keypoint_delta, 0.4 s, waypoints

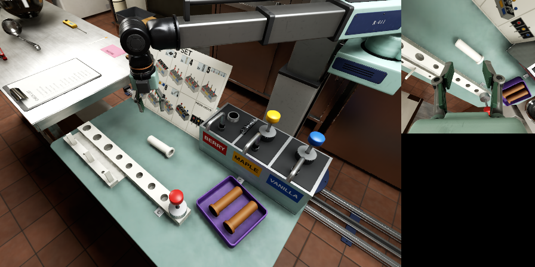R -149 461 524, 3 100 2, 100 -3 5, 54. Base. Camera 634, 1 75 66, 100 -2 0

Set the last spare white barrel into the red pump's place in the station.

R499535470537499562491499447
